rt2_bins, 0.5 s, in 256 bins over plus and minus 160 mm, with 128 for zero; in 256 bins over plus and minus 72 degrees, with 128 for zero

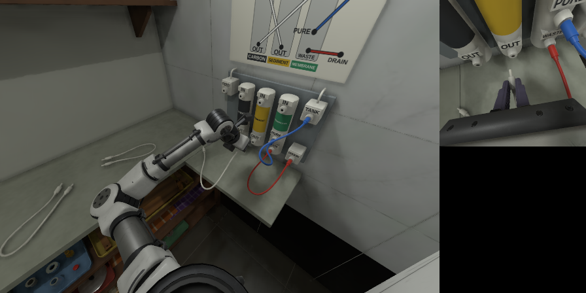R 692 -271 119, 28 -52 -80, -87 -49 1, 13. Base. Head -19 41. Camera 250 -27 553, 72 -24 -66, -32 -95 0

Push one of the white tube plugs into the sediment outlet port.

0 131 118 125 128 128 129 255 128 128 128 128 128
